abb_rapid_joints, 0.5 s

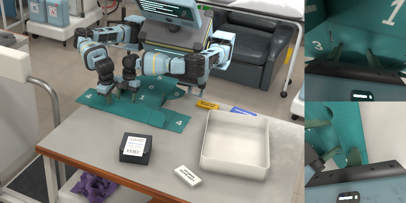R joints 136 33 -98 85 -72 94 -33, 552 -176 49, -16 3 -99, 98 -9 -17, 0. L joints 134 -6 -97 87 -95 82 -91, 481 -123 17, 26 -2 -97, 9 100 0, 71. Torso joints 286. Base. Camera 2007 538 1114, -79 -27 -55, -35 94 5
T_ROB_R: MoveAbsJ [135.7,32.6,-97.9,85.3,-72.1,93.6,-32.7], vmax, fine, tool0;
T_ROB_R: g_MoveTo 0.0;
T_ROB_L: MoveAbsJ [134.4,-6.2,-97.4,86.7,-94.9,81.7,-91.3], vmax, fine, tool0;
T_ROB_L: g_MoveTo 71.5;
Set_torso [285.8];
Set_base [0.0,0.0,0.0];

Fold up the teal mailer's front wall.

T_ROB_R: MoveAbsJ [137.6,32.4,-99.1,78.1,-78.2,89.9,-16.9], vmax, fine, tool0;
T_ROB_L: MoveAbsJ [133.3,-6.6,-98.6,85.9,-95.8,80.9,-91.6], vmax, fine, tool0;
T_ROB_L: g_MoveTo 71.9;
Set_base [0.0,-0.1,0.0];
